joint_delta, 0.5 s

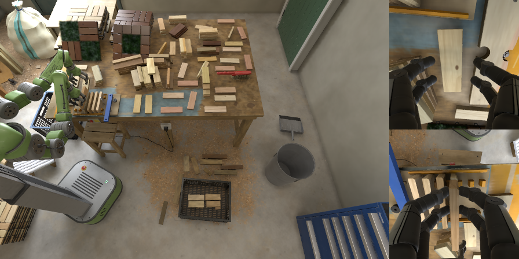R joints -36 19 30 69 106 163 23, 484 92 879, 0 0 -100, -49 87 0, 9, tips 19 -12 146, 18 13 146, -18 13 146, -18 -13 146. L joints 7 37 22 38 139 120 75, 650 267 820, 0 0 -100, -54 84 0, 62, tips 18 39 146, 18 -39 147, -18 -39 147, -18 38 146. Torso joints 674. Base. Camera 127 -971 2091, 40 20 -89, 47 -88 2

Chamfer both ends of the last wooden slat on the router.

R502503492500505496502491t500526485i500463476m500464477r500537476 L494519459494525452565501t500499500m500500500r500500500 B500500500
